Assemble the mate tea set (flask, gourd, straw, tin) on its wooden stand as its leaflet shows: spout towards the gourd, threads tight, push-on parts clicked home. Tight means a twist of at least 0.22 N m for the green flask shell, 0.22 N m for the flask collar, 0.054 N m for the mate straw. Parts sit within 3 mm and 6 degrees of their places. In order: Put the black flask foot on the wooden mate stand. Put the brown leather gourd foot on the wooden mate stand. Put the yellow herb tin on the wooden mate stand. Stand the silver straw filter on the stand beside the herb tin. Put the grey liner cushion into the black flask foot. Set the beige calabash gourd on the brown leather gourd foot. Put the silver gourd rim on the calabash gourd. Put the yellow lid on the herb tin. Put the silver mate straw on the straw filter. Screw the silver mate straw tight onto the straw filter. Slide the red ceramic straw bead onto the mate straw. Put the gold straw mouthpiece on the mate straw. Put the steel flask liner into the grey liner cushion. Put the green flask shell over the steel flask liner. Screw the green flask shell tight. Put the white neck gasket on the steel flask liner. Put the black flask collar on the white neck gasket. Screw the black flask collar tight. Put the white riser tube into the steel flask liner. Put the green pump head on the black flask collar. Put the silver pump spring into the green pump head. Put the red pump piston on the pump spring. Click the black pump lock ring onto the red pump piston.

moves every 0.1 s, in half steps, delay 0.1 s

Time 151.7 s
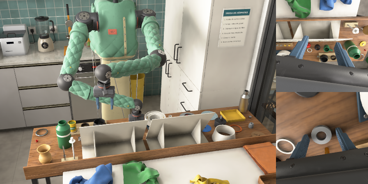C529 R500819685500600500600500505066e385715683 L457715594500600501400500505064e534677695

hold
R501498502500500500476
hold
hold
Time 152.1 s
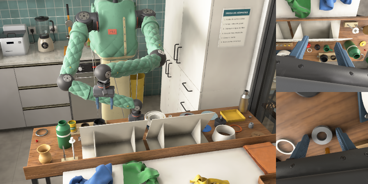C529 R500819685500600500600500505047e384715683 L456714595500600500400500505064e534677695

hold
hold
hold
R489476505500504500495
R473456507500508500500
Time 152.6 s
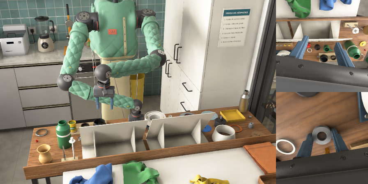C529 R500819685500600500600500504045e383714682 L456714595500600501400500505064e533677695

R445450512500514500500
R421458516500518500500
R405464518500520500500
R399468519501522502500e403476519
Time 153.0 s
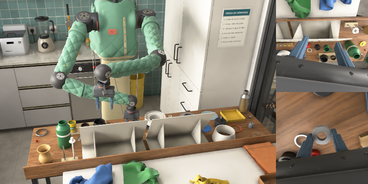C529 R487810687501600500600499493045e365710684 L456714595500600500400500505064e533677695

R400472521501522502500e407476524
R400476521501522502500e406476529
R400478521500522500500
R397478521500522500500
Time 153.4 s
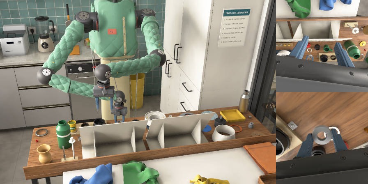C529 R464804691500600500597500477045e344704691 L456714595500600500400500505064e534677695

R399480519501522502500
R399484519501522502500
R405492518500520500500
R419500517500516500500
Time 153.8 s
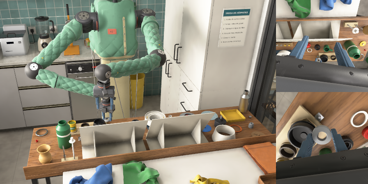C529 R442801695501600500592500461045e323699702 L456714595500600500400500505064e534677695

R448514512501512502500
R475524506500508503500
R494518502
hold
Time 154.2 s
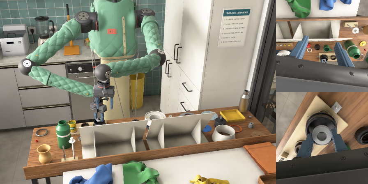C529 R432805696500600500589500454045e318699706 L456714595500600500400500505064e534677695

hold
hold
hold
R500498503
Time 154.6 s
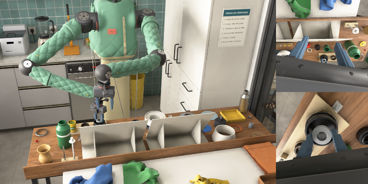C529 R432805696500600500589500454045e318699706 L456715594500600501400500505064e534677695

hold
hold
hold
R501504504e505498494
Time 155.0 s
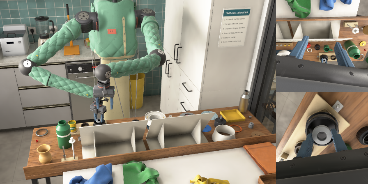C529 R432805696500600500589500454045e318699706 L456714595500600501400500505064e534677695

R501512504
R501520502
R501528502
R501526502
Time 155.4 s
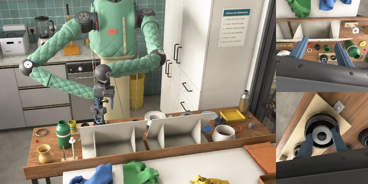C529 R432809696500600500589500454045e319700706 L456714595500600501400500505064e534677695

R502518503
hold
hold
hold
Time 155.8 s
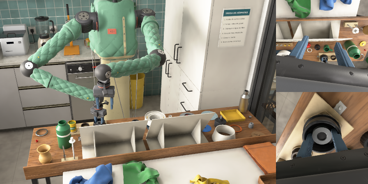C529 R432812696500600500589500454045e320701706 L456714595500600500400500505064e534677695

hold
R500500503502500499510
R500498503502500499505
R500498503500500500500
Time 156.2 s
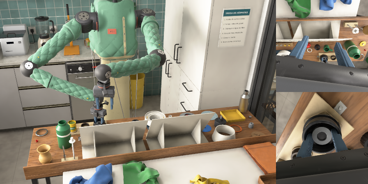C529 R432812696500600501589500454052e319701706 L456714595500600501400500505064e534677695

R502498503498500501496
hold
hold
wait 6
R504466502
